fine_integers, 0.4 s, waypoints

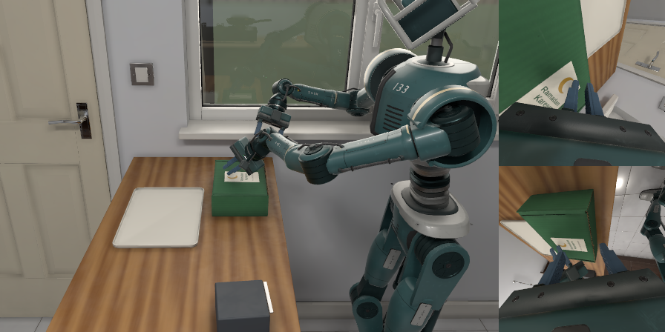R 430 -327 153, 29 53 -80, -94 -1 -35, 65. L 554 -224 103, 63 -40 -67, 57 -35 74, 13. Base. Camera 507 1181 765, -1 -91 -42, -100 1 1
43030,-32745,15255,-18712,16623,1884,6477,55448,-22389,10256,20591,11426,4955,1342,0,0,0

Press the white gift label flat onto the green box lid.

43019,-32716,15282,-18713,16619,1883,6477,55446,-22411,9114,20595,11430,4953,1342,2,-2,-1
